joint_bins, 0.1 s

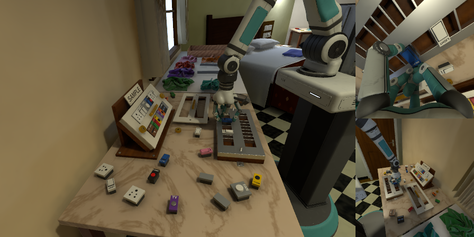R joints 1 24 128 -1 27 21, 464 -12 850, 0 -1 -100, 93 -36 1, 37, tips 0 -48 148, -20 7 91, 9 13 147, -8 13 148, 13 4 118. Torso joints 669. Base. Camera 779 683 1294, -13 -85 -51, -98 17 -5

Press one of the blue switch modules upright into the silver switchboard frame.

128 128 128 128 128 128 60 128 128 128 128 128 128 128 128 128 128 128 128 128 128 128 128 128 128 128
